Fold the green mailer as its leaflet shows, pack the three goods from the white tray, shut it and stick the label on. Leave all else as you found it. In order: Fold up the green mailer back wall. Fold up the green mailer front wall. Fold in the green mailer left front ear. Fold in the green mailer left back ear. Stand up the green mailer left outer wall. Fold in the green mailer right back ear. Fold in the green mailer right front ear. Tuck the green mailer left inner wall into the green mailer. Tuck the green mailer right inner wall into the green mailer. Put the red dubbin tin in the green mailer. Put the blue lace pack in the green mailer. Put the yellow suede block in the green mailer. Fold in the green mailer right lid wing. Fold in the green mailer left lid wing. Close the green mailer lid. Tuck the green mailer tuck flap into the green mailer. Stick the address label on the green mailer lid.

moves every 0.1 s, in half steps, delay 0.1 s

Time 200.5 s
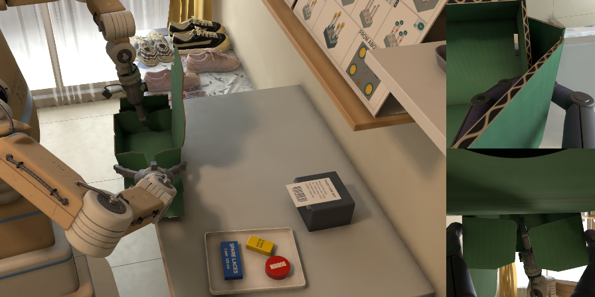C541 R459743517485543589401494486126t500418642i500588637e448680412 L449747568522597495484509598008t500523644i500499643e406661615

L494494508484504497500t500518502i500469503
L495494509484502497500t500512501i500473502
L495492509484502497500t500502500i500484501
L495492509486504498500t500496500i500493500
L495492509486504498500i500496500
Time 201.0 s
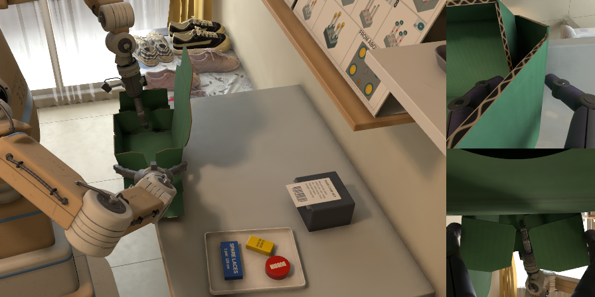C541 R458743517485543589401494486126t500417641i500589637e448680411 L449746570523596482486521597053t500539646i500469646e402663623

L495492509484504500500
L495492512483502499500
L495490512486502498500
L495490512486502498500
L495490512484502500500
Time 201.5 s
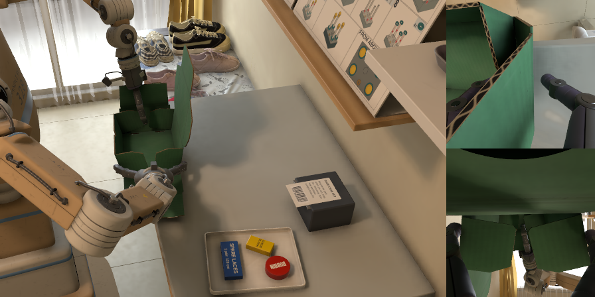C541 R459743517485543589401494486126t500417641i500589637e448680411 L448744572523592468490535593053t500535646i500466646e394665632

L494490513484504500500
L494484516484504500500
L491458529486502498500
L491428539486502498500
L492402532e474448525
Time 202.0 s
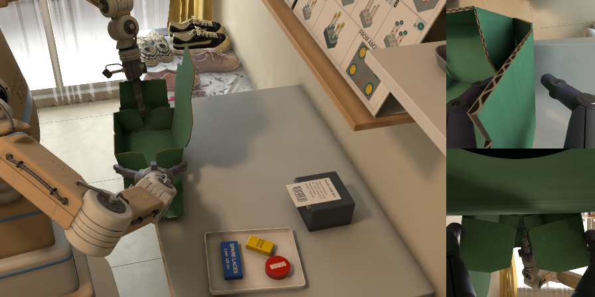C541 R459743517484543589401494486126t500417641i500589637e448680411 L447738577523587456492547588053t500535646i500465646e386663640

L496390515e488436505
L500394497499500502500e501440496
L502408486500498503500e509450489
L505438460501496506500e529462472
L511462434501494508500
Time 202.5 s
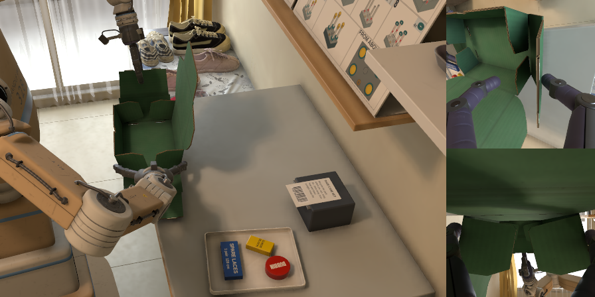C541 R459743517485543589401494486126t500417641i500589637e448680411 L447715579523585453492549587053t500535646i500465646e384651641

L517478408501492511500
L520486394501490511500
L514506411502492510500
L511530431502494504500
L506566445
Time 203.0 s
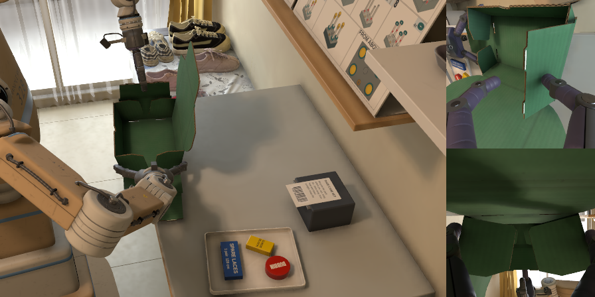C541 R459743517485543589401494486126t500417641i500589637e448680411 L452711556518588457481546587054t500536646i500465646e401648623

L504592454498498499500
L502608463t500498500
L502610473e516568474
L500598484e508560481
L498584493t500502501e504550485
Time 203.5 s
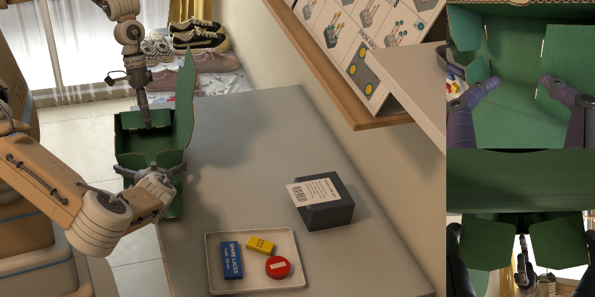C541 R459743517485543589401494486126t500417641i500589637e448680411 L453736546518588457480546586051t500533646i500465646e406663616

L497562500
Rt500499499i500499501 L497540503t500504501
L497530503t500503500
Rt500497498i500497502 L497522503500500500500
Rt500499500i500501500 L497496500
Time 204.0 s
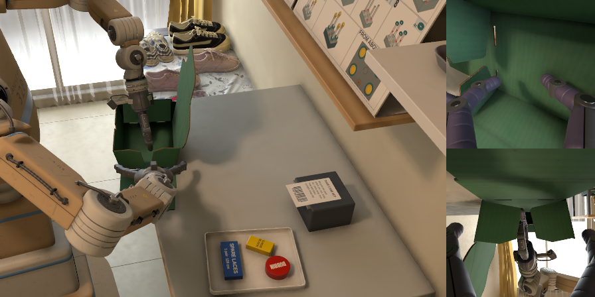C541 R458743517485543589401494486126t500418641i500587638e448680412 L454748545518588457480546586051t500534646i500465646e406670615

Ri500501499 Lt500506501
Ri500501499 Lt500506501
Ri500499500 Lt500502500
hold
Rt500501500i500499501
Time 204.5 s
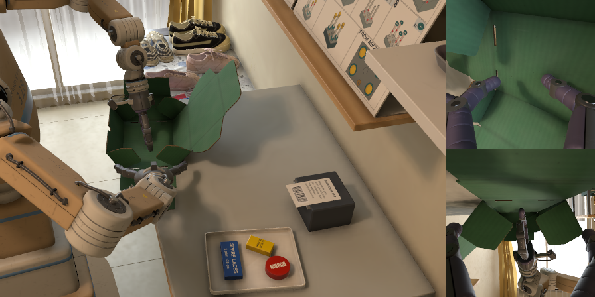C541 R459743517485543589401494486126t500417641i500586638e448680412 L454748545518588457480546586053t500536646i500465646e406669615

R496496502t500506502i500492504 L497498503
Rt500512505i500482508 L498498506498500499500
R497496503502500501500t500518506i500473509 L498506506
Rt500495498i500505498 L497518503
Rt500489495i500512496 L497520503t500502501
Rt500486494 Lt500505502
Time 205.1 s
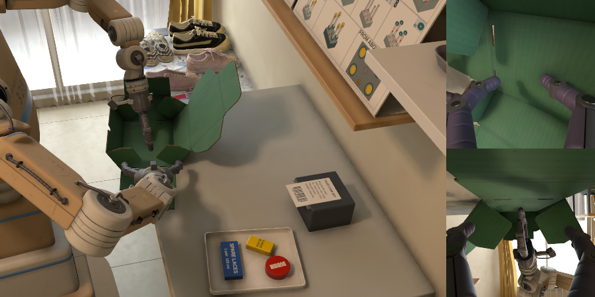C541 R458743518484542589401494486121t500430646i500567646e448681412 L454749546518588457480547586050t500532645i500465646e406670615

Rt500494497i500507497 L498514496t500508503
Lt500510503
Lt500511504
Lt500512504
R496500502498500499500t500494496i500506496 Lt500513504
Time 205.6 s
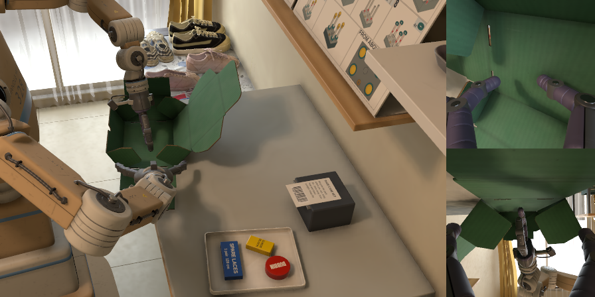C541 R458743518484542589401494486126t500416640i500584641e449681412 L453749547518589458480545587047t500529644i500465646e406670615

R495506506493502496500t500483486i500519488 Lt500514503
R494512511485502496500 Lt500515503
R494516511481502495500 Lt500516503
R493516512481502495500 Lt500517503
R493514512482502493500 Lt500518503
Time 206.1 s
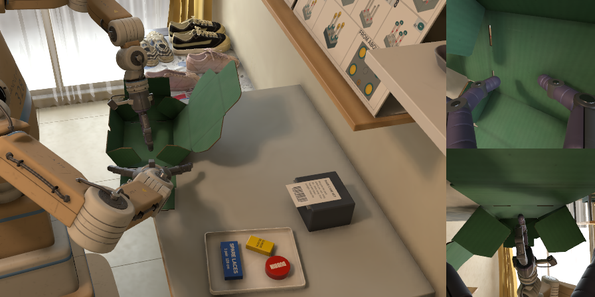C541 R457746519487551585401495488126t500399627i500602629e451680415 L454749547518589458479545587049t500531645i500465646e406670615

R493514512484502494500i500500499
R493516512484502494500 Lt500519502
R494516511482504493500 Lt500519502
R493516512481502495500 Lt500520502
R493514515484502494500
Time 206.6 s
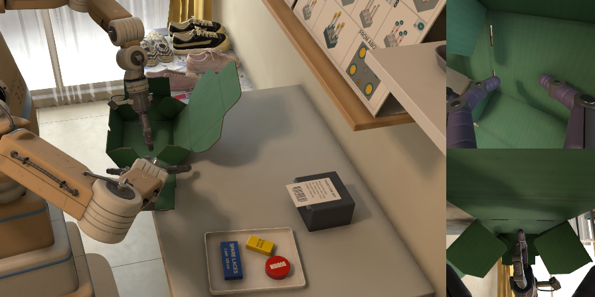C541 R456751522491562578401499490126t500399627i500601629e453680419 L454749546518589458480545587050t500532645i500465646e406670615

R494510523
R494506529
R496506533
R496504533
R496504533 Lt500520502
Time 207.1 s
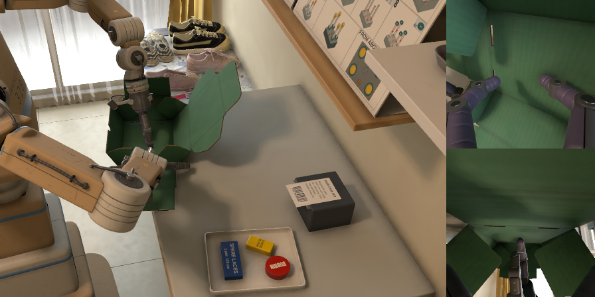C541 R455754528493568573400500491126t500399627i500601630e456681426 L454749546518589458479545587050t500533645i500465646e406670614

R497504529
R497502519
hold
Ri500502499
Rt500499500
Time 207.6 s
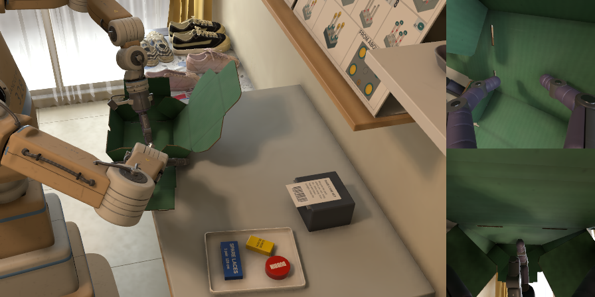C541 R455755533493568573400500490126t500399626i500603628e457683431 L454749546518589458479545587051t500533645i500465646e406670614

R498492506502502501500t500500501i500494504
R497480503509502502500
R499470502517504504500t500501501
R500464500520504507500t500503502i500500501
R498464499520504507500t500507505i500497503 Lt500519502
R498464499523504506500t500511507i500489508
